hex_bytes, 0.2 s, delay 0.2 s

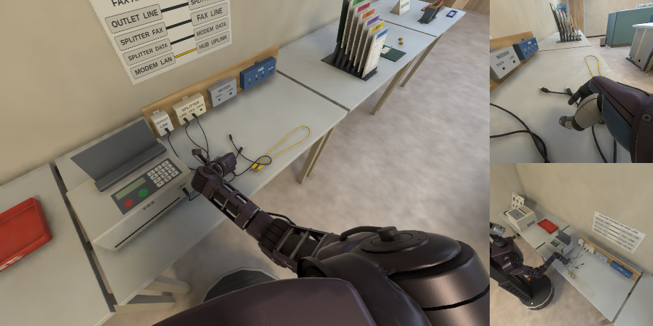R -85 599 446, -30 69 65, 91 0 42, 15, tips 12 20 105, 13 58 105, 5 37 63, -8 34 56, -18 33 50. Base. Head -19 55. Camera 655, 0 82 57, 100 0 0

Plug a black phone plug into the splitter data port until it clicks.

802801811800800800CFD800800800800800800800800800800800800800800800A0B8D6723800800
